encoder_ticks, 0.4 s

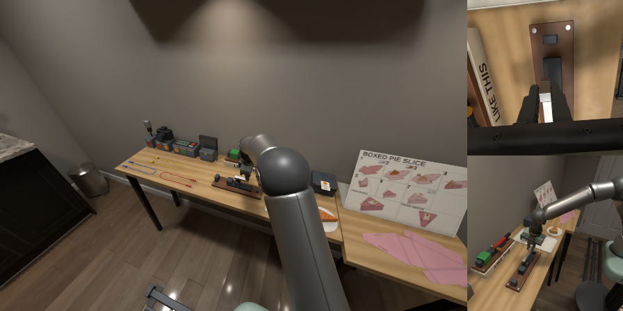R joints -41 39 -14 82 5 51 118, 586 314 114, 18 0 -98, -98 0 -18, 15. Torso joints 502. Camera 14 180 688, 75 28 -60, 35 -94 0
1579,2497,1884,2983,2103,2624,3387,15,502

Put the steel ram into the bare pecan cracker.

1584,2504,1893,2993,2112,2619,3382,7,502
